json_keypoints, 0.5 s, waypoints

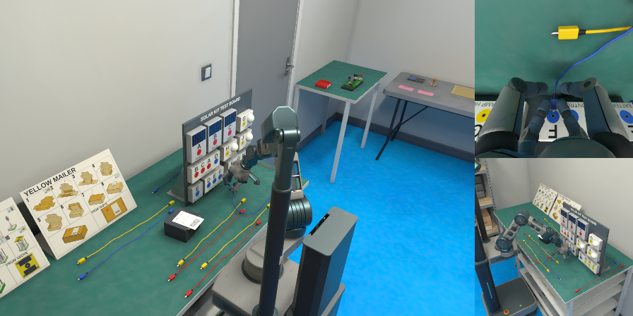R 498 -372 60, 50 2 -87, 57 74 35, 28, tips 0 -28 157, 28 0 157, 0 19 159, -18 0 159. Base. Camera -444 914 1214, 49 -69 -53, -80 -60 4
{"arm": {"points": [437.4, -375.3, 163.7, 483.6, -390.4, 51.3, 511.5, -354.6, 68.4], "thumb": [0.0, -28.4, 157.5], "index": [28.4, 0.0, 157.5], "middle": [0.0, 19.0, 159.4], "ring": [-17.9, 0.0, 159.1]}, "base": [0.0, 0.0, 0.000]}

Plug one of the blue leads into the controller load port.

{"arm": {"points": [459.6, -374.6, 166.8, 510.1, -384.4, 57.2, 529.4, -359.5, 69.0], "thumb": [0.0, -28.2, 157.4], "middle": [0.0, 2.3, 151.4], "ring": [-1.9, 0.0, 151.3]}, "base": [0.1, 0.0, 0.000]}
